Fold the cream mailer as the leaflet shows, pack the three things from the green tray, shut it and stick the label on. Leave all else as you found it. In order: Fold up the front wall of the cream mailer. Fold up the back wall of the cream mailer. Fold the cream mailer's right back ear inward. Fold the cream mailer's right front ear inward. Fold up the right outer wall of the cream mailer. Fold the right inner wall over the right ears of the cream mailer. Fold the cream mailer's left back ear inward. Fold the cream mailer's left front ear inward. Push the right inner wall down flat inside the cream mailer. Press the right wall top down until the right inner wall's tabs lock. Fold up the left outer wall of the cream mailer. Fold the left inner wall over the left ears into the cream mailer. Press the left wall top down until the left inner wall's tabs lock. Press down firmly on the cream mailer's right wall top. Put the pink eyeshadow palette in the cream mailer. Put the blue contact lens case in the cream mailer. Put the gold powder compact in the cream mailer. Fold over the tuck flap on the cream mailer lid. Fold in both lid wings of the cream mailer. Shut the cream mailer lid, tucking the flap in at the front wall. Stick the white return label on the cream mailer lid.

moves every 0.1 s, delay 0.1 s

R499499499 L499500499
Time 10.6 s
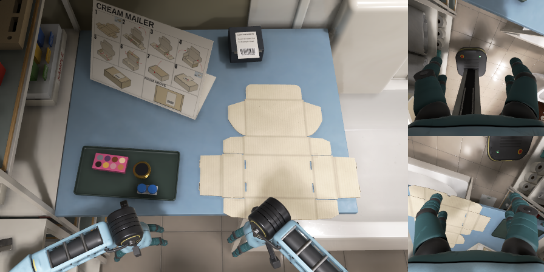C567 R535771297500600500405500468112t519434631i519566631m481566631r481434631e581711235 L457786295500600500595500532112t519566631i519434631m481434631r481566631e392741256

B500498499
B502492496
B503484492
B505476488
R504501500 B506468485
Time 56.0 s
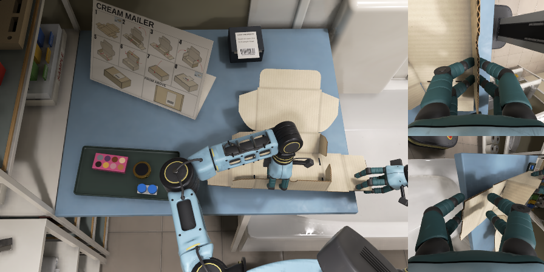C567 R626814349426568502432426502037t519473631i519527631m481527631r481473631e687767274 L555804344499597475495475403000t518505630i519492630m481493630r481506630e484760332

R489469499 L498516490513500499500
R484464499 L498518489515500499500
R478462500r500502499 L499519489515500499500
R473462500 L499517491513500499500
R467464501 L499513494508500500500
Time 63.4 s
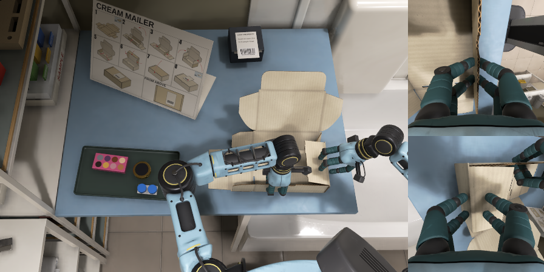C567 R597804361450586501414450502028t519478631i519523631m481521631r481479631e672772303 L556814344500599485498485401000t518505630i519493630m481493630r481505630e483762331

Ri500495499 L501501502506500500500t500501500i500499500m500499500r500501500
Rm500499500 L501499500508499500500t500503500i500497500m500497500r500503500
L500496498509499499500t500504500i500495500m500495500r500504500
R500502499 L500489497508500499500t500517499i500482500m500482500r500517499
Rm500499500 L499481497506500500500t500518500i500485501m500485501r500516500
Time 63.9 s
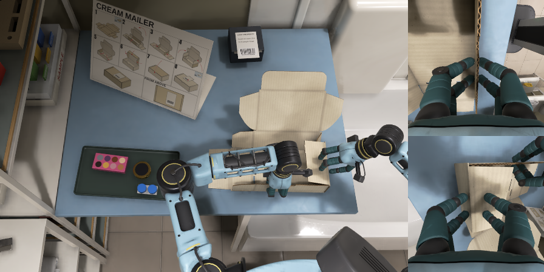C567 R597804361450586501414450502026t519478631i519521631m481520631r481479631e672772303 L556813345500600495499495400006t518511631i519489630m481489630r481511631e482761331

Rm500499500 L500472498504500500500t500513500i500490501r500512500
Rm500501500 L500466498t500503500m500496500r500505500
L500464498501500500500m500499500r500501500e501482502
L496466500500499499500e496483500
L477474509497494492500
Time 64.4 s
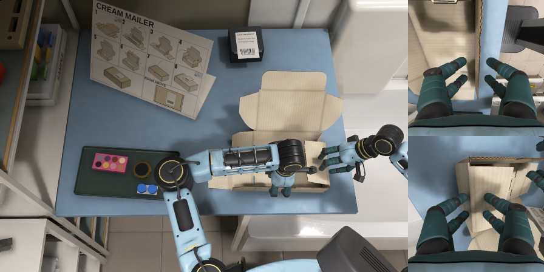C567 R597804361450587501414450502026t519478631i519521631m481521631r481479631e672772303 L556800344501600500499500400033t518525631i519476631m481476631r481525631e481756331

L455482520493489483500
L439488527491485477500
L434491530490484474500
L438499533490484474500
Ri500498500 L443507538490484474500
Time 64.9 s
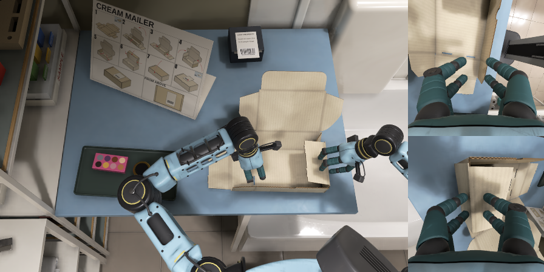C567 R596804361450587501414450502025t519478631i519520631m481521631r481479631e672771302 L536793354530595492515486402033t518525631i519476631m481476631r481524631e460757319

Ri500499500 L446515542490483475500
L450520544491483475500
Ri500499500 L463527545491483475500
Ri500499500 L478534546491483475500
L496541547490483475500
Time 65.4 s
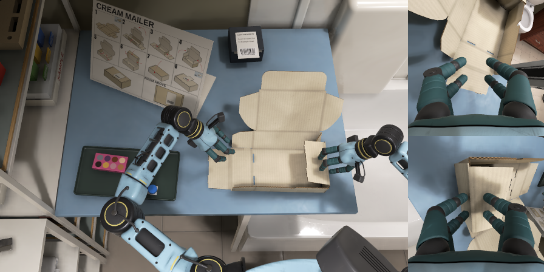C567 R596804361450587501413450502025t519478631i519520631m481521631r481479631e672771302 L515800373567573491529463412033t518525631i519476631m481476631r481524631e449763306

L507543544491484476500e530530522
Ri500500501 L511532530494488483500
hold
hold
Ri500500501
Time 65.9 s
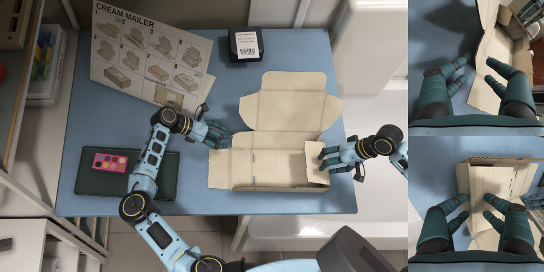C567 R597804361450587501413450502026t519478631i519521631m481522631r481479631e672772303 L516813387585552498531446422033t518525631i519476631m481476631r481524631e458773313

Ri500501500
L501500499
hold
L506503500498500500500t500496500i500505500m500505500r500496500
L516509501495500501500
L524511502494501501500t500496500i500505500m500505500r500496500
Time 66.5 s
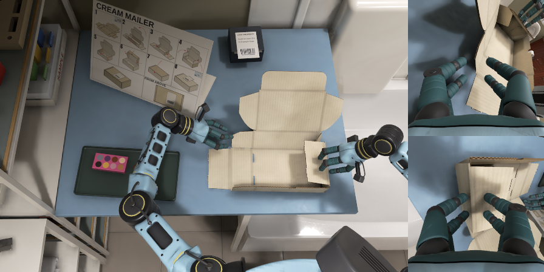C567 R597804361450587501413450502026t519478631i519521631m481522631r481479631e672772303 L517813387585552498532446422031t518524631i519477631m481477631r481524631e459773313

L527508501t500496500i500505500m500505500r500496500
L523502499499500500500t500496500i500505500m500505500r500496500
L517500498t500496500i500505500m500505500r500496500
L509499499t500496500i500505500m500505500r500496500
L504499499t500496500i500505500m500505500r500496500
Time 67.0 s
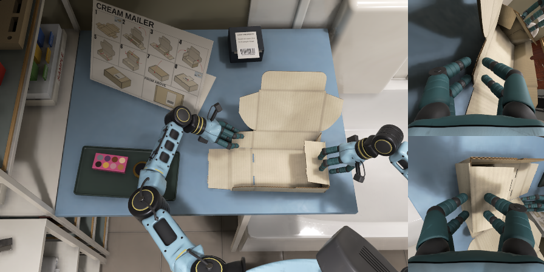C567 R597804361450587501413450502027t519478631i519521631m481522631r481479631e672772303 L527816388585553495531442425017t518517631i519484631m481484631r481518631e464775316

Lt500496500i500505500m500505500r500496500
Lt500496500i500505500m500505500r500496500
Rm500499500 L500499498503501500500t500496500i500505500m500505500r500496500
L500498496510502499500t500501500i500505500m500500499r500496500
L500497494515503498500i500504500m500499499r500496500
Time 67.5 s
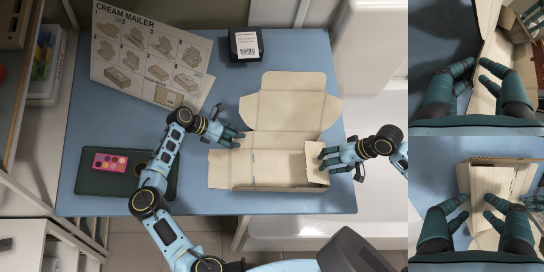C567 R597804361450587501413450502027t519478631i519521631m481522631r481479631e672772303 L528816388585552495531443424005t518512631i519492631m481490632r481512631e464775316

L500497493518504497500i500503500r500496500
L499497492519505496500i500501499m500500501r500501500
L500498492519505496500t500491497i500514493m500513495r500488494
L500498492519506497500t500483492i500526484m500525486r500476486
L500498492519506498500t500479489i500533477m500531479r500469479
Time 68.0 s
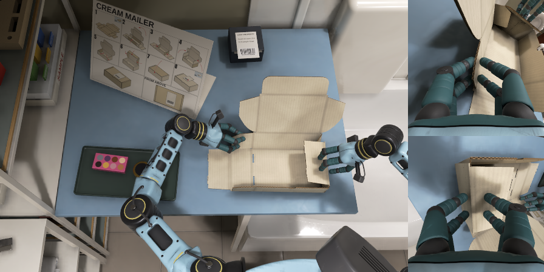C567 R597804361450587501413450502027t519478631i519521631m481522631r481479631e672772303 L528815385587549504524464410002t518512630i519494631m481492630r481509631e458777310

L500498493519506498500i500530478m500528481
L499498492519506498500e492501490
L499499492519505498500
Rm500498500 L499499492520505499500
L500500493516504499500
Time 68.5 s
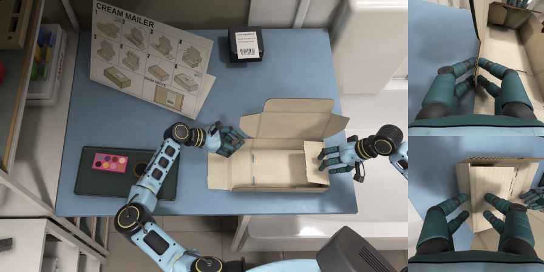C567 R597804361450587501413450502027t519478631i519522631m481522631r481479631e672772303 L528814383589545510516491402000t518509629i519496630m481494629r481507630e454778305

L500499496510502500500
Ri500499500
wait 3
L501500499
L502500499
hold
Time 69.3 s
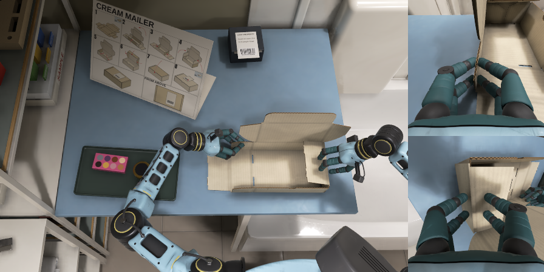C567 R596804361450587501413450502027t519478631i519521631m481521631r481479631e672772303 L528814381589543514513505401000t518509629i519496630m481494629r481507630e453779302

hold
hold
R500503502500499494500
R499506504500498489500
R499509504500498486500
R499510502500499486500
